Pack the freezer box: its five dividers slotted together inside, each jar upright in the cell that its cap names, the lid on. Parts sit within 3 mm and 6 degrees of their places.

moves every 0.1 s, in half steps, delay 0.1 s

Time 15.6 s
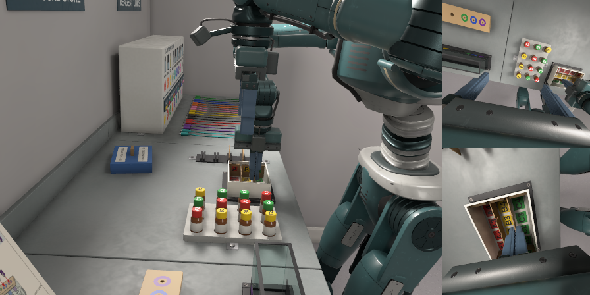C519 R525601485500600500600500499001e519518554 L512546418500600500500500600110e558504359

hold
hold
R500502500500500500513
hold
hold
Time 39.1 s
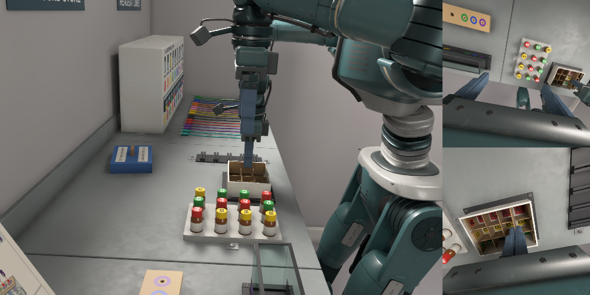C519 R521597493500600500501500600000e521514562 L512546418500600500500500600110e558504359

R501528502
hold
R500504500
hold
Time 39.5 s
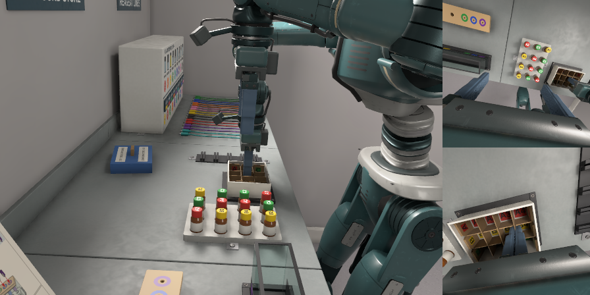C519 R521601493500600500501500600000e521516562 L512546418500600500500500600110e558504359

hold
R500500500
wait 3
R500500500500500500513
hold
hold
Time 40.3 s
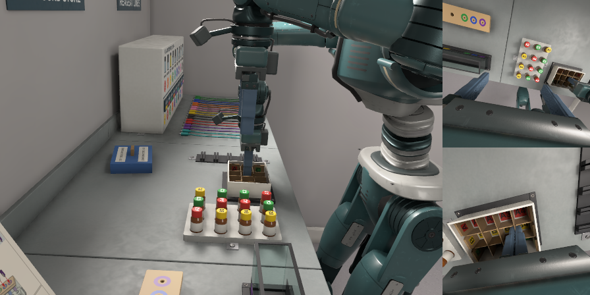C519 R521601493500600500501500600009e521517562 L512546418500600500500500600110e558504359

hold
R500494500 L501506504500496500460
R500478500 L504520509500488500460
R498460507 L505540519499478498460
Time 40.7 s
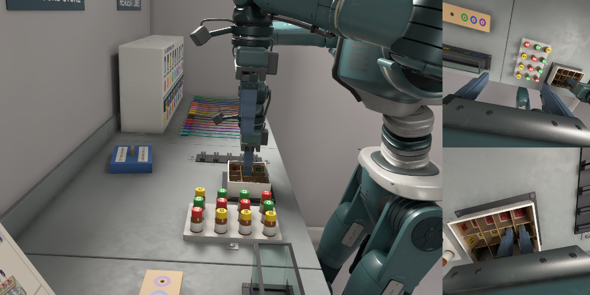C519 R521600493500600500501500600014e521515562 L513547419500600500498500600104e558504360

R499446526 L508560531499464498460
R500444549 L509576540500454500460
R501458575 L513584544498450501460
R501470594 L513586546498448501461
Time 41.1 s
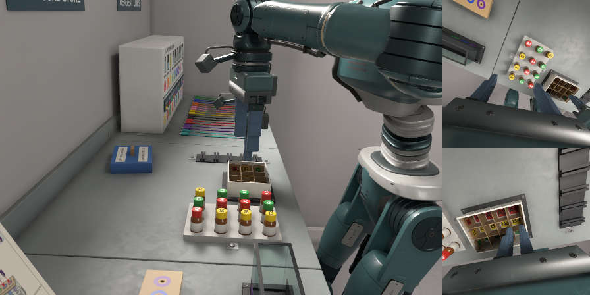C519 R521589501500600500501500600014e525508574 L514561425500600500469500595068e552509362

R502474600 L511588545501446502500e466526524
R501474598 L509584541501448502500
R503474597 L508576533500460500500
R503476597 L506562521500474500500
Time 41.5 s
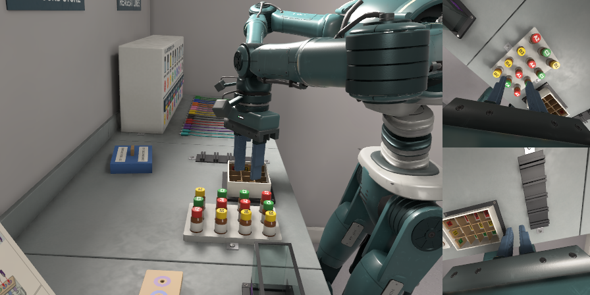C519 R521584520500600499501501600014e535505590 L516578434500600499439501579036e546513367

R501474598e580486570 L504544511501486502500
R501474594 L501524504
R502478585 L500510500502500499500
R501482570
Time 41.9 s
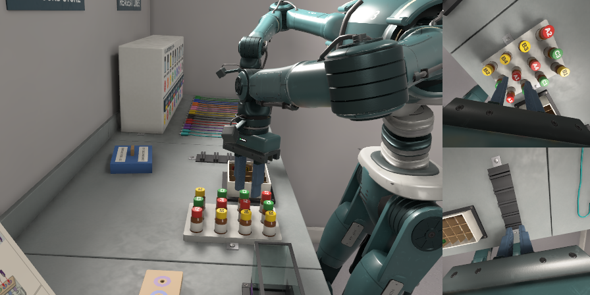C519 R522578543500600499501501600014e557503609 L517589437500600499429500571033e544518369

R500488549
R498492529502502499500
hold
hold
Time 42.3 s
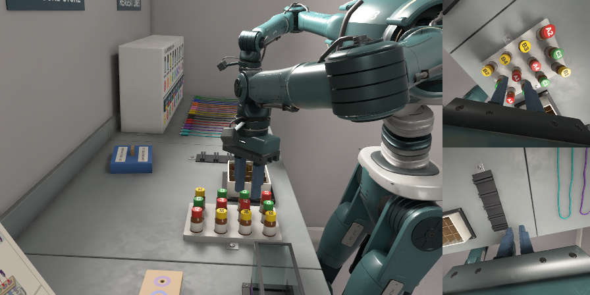C519 R522575552500600500502500600014e564504613 L517589437501600500429500571033e544518369

hold
hold
hold
L499514498
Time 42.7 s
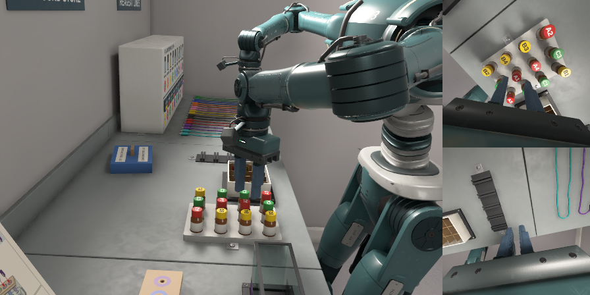C519 R522575552500600500502500600014e563504613 L517589437501600500429500571033e544518369

L499526498
L500528500501500502500
L498520501
L500512500
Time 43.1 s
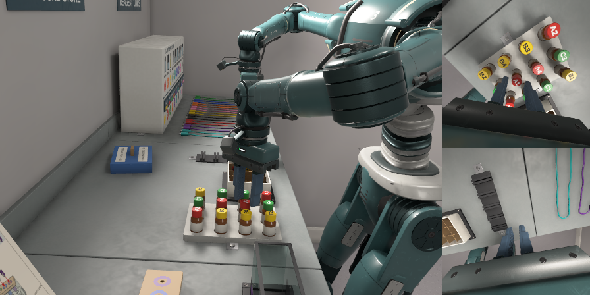C519 R522575552500600500502500600014e563504612 L517594437500600500429500571033e544521369

L500504500
hold
L500498500500500500466
hold
hold
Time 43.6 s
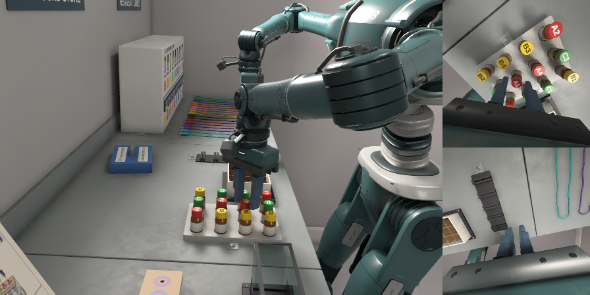C519 R522575552500600500502500600014e563504612 L517594437500600500429500571032e544521369

hold
hold
hold
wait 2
L500480500
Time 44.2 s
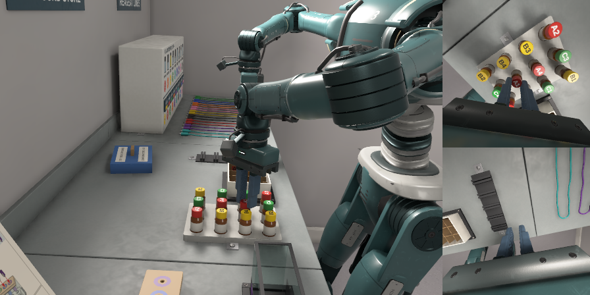C519 R522575552500600500502500600014e563504612 L517594437500600500429500571019e544521369

L498458501
L498430505
L499418515
L495440549e462474534
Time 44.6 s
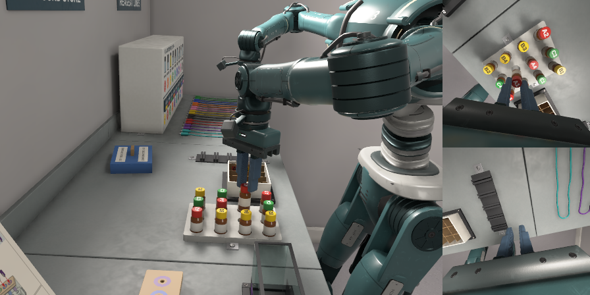C519 R522575552500600500502500600014e563504612 L517581438499600500429499571019e544516369

L490472585e432488569
L488494603e425498584
L487500606e433502588
L488502599
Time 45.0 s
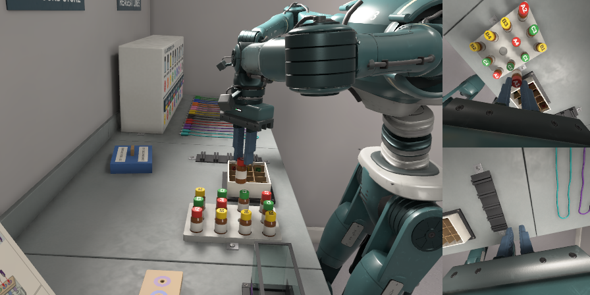C519 R522575552500600500502500600014e563504613 L514577459500600500429500571019e529514386

L490502587
L494502564
L495502538
L497500516
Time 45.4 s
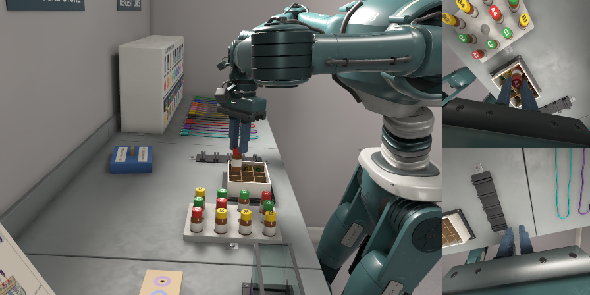C519 R522575552500600500502500600014e564504613 L513578473500600500429500571019e523515398

hold
L500500500
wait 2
L502514499
L504530499
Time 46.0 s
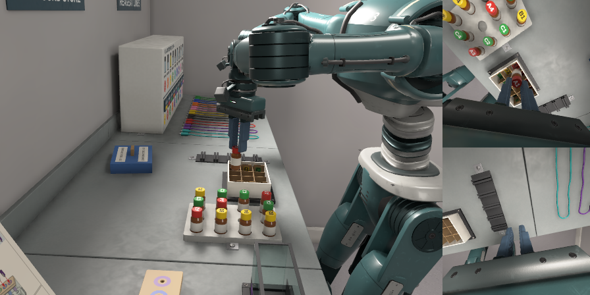C519 R522575552500600500502500600014e564504613 L513578474500600500429500571019e522515400

L504544499
L502550499
L500550500
L500546500
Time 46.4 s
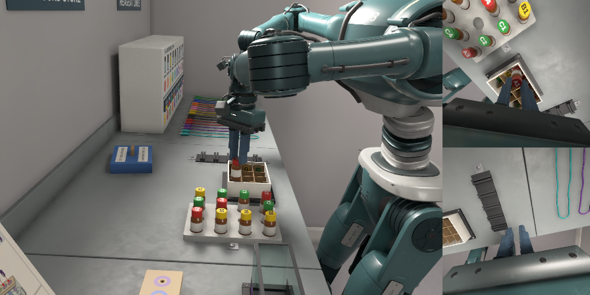C519 R522575552500600500502500600014e564504613 L513586474500600500429500571019e522520400

L500536500
L500524500
L500512500
hold
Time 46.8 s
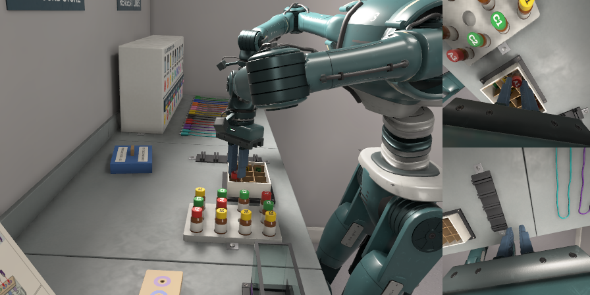C519 R522575552500600500502500600014e564504613 L513595474500600500429500571019e522524401

L500502500
hold
L500502500500498500510
hold
hold
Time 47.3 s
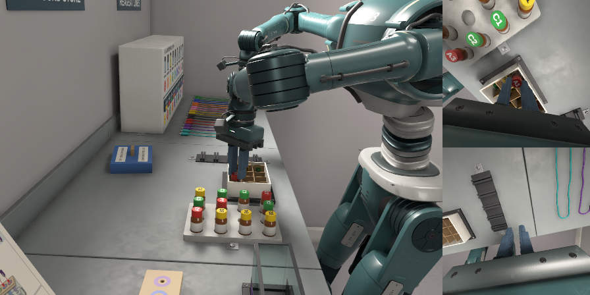C519 R522575552500600500502500600014e564504613 L513595474500600500429500570024e522524401

hold
L500496500
L499482498
L498466494500500500504
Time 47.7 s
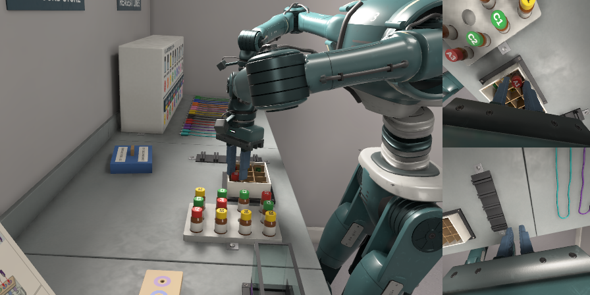C519 R522575552500600500502500600014e564504613 L513593474500600500429500570029e522524401

L488466468
L475474439
L465486419
L462496412
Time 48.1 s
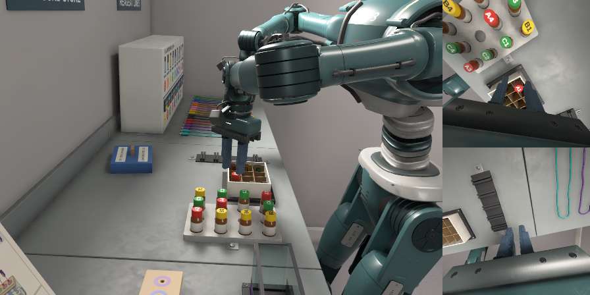C519 R522575552500600500502500600014e564504613 L510588465500600500429500570033e525520394

L461498410e539486438
L461498408e539486445
L460500406498502501500e538486449
L463502407
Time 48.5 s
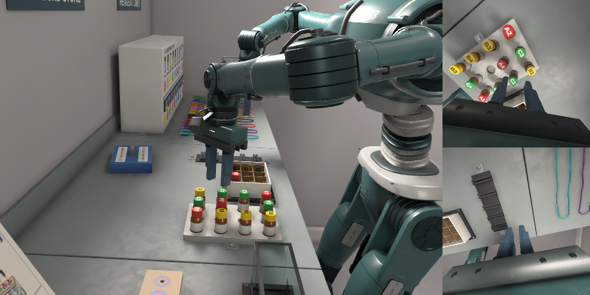C519 R522575552500600500502500600014e563504612 L500587442500600500429500571033e535517378

L464500417
L469502430
L480506452
L489508472
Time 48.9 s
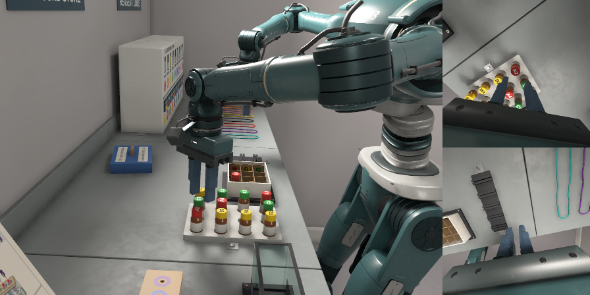C519 R522575552500600500502500600014e563504612 L493588427500600500430500571033e541517371

L496506489
hold
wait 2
L500500500
hold
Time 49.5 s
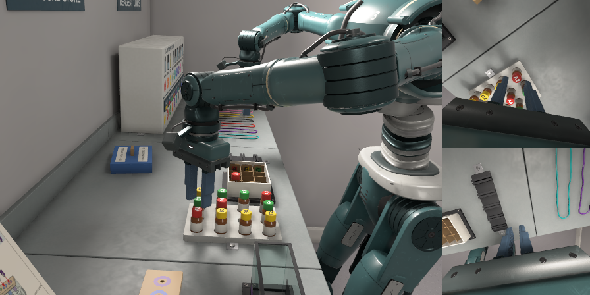C519 R522575552500600500502500600014e563504612 L493589425500600500430500571033e542517371

hold
L500514500
L501526502
L501528502501500497500
L499520503
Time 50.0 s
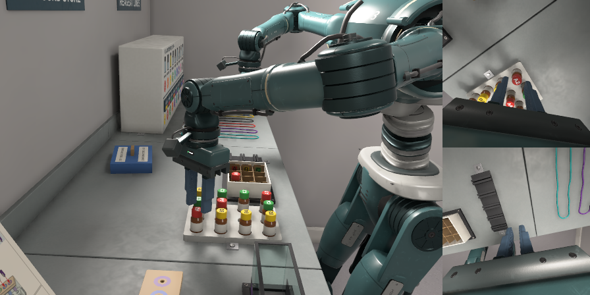C519 R522575552500600500502500600014e563504612 L493593425500600500429500571033e541519372

L501512502
hold
hold
L499498498500500500466
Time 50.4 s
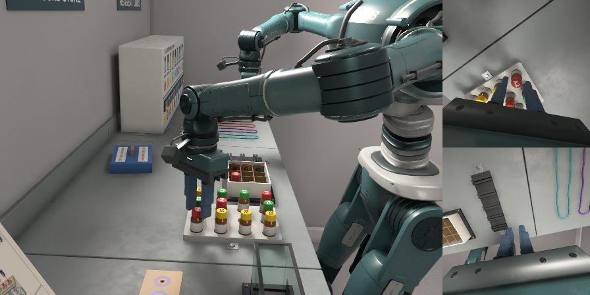C519 R522575552500600500502500600014e563504612 L493594426501600500430500571033e541519372

hold
L500500500
hold
hold
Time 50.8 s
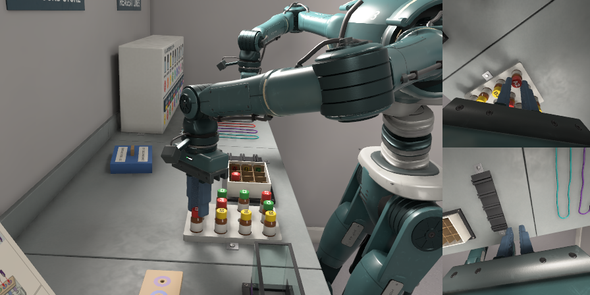C519 R522575552500600500502500600014e563504612 L493594426501600500429500571019e541519372

hold
L500480500
L500458500
L501432504
L505418513
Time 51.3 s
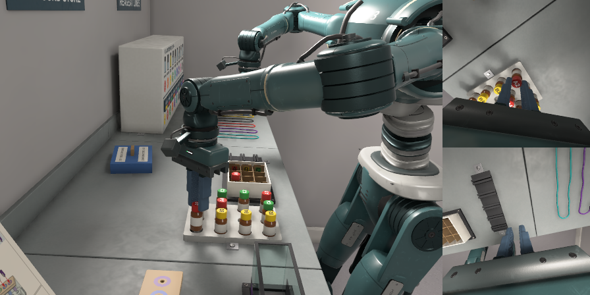C519 R522575552500600500502500600014e563504612 L493588426501600500430500571019e542516371

L515438546
L528472579500500500500e467486532
L534494596e460492541
L536500600
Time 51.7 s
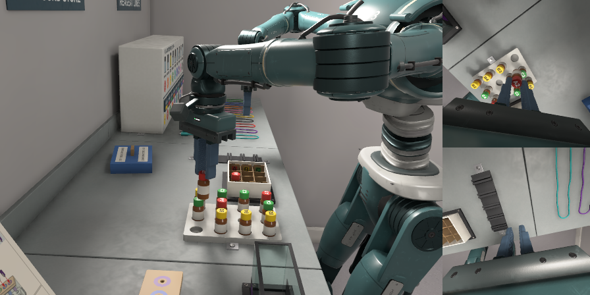C519 R522575552500600500502500600014e563504612 L496577435500600500429500571019e538513374

L536504600501498502500
L536504600
L536504600
L535502598
